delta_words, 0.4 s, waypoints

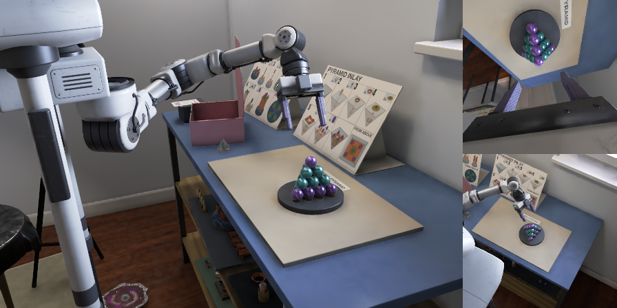R 169 332 993, 11 85 -51, 98 0 21, 80. Base. Camera 541, -2 38 93, 100 6 0

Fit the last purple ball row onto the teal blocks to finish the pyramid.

R up 10 away 4 tipaway 0 B500500500
